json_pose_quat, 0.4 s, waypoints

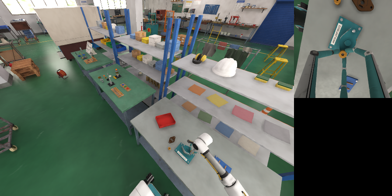R 545 -37 963, 0 1 -100, 99 -16 0, 21, tips 0 -17 198, 15 5 198, -12 13 199. Base. Camera 38 52 1987, 50 50 -71, 71 -71 0
{"arm": {"position": [0.545, -0.037, 0.963], "rotation": [0.003, -0.760, -0.649, -0.002], "gripper": 0.021, "thumb": [0.000, -0.017, 0.198], "index": [0.015, 0.005, 0.198], "middle": [-0.012, 0.013, 0.199]}, "base": [0.000, 0.000, 0.000]}

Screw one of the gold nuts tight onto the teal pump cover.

{"arm": {"position": [0.545, -0.038, 0.963], "rotation": [0.004, -0.743, -0.669, -0.002], "gripper": 0.007, "thumb": [0.000, -0.007, 0.194], "index": [0.000, 0.002, 0.193], "middle": [-0.002, -0.001, 0.194]}}
